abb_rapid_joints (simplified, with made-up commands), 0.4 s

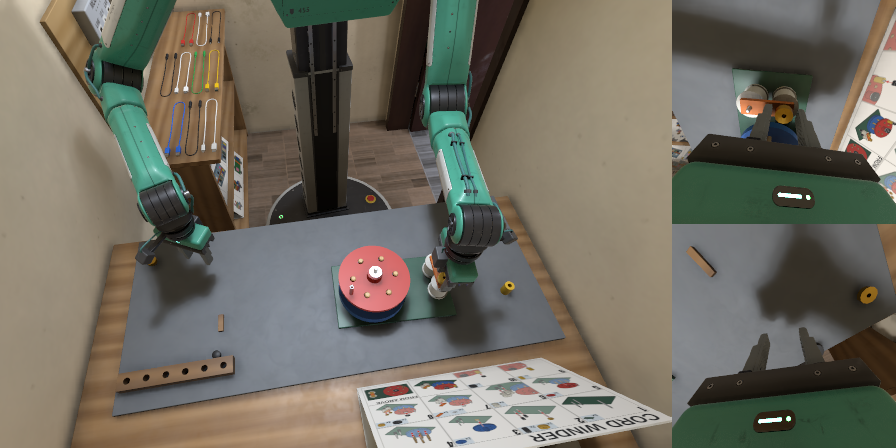R joints -11 40 -9 105 -143 84 48, 389 -414 80, 0 0 -100, -53 -85 -1, 44. L joints 23 -3 -16 77 4 -100 94, 596 119 118, -1 0 -100, 98 -22 -1, 35. Torso joints 845. Base. Camera 878 -198 851, -54 14 -83, 24 97 0
T_ROB_R: MoveAbsJ [-11.0,40.5,-9.4,104.6,-143.0,84.2,48.4], v10, fine, tool0;
T_ROB_R: g_MoveTo 44.1;
T_ROB_L: MoveAbsJ [22.7,-2.9,-16.0,77.3,3.9,-100.1,94.0], v10, fine, tool0;
T_ROB_L: g_MoveTo 35.0;
Set_torso [845.1];
Set_base [0.0,0.0,0.0];

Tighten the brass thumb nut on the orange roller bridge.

T_ROB_R: MoveAbsJ [-10.9,40.4,-9.6,104.4,-143.1,84.1,48.3], v10, fine, tool0;
T_ROB_L: MoveAbsJ [22.6,-3.4,-15.4,76.9,2.9,-99.7,98.4], v10, fine, tool0;
T_ROB_L: g_MoveTo 22.0;
Set_torso [846.4];
Set_base [-0.1,-0.1,0.0];
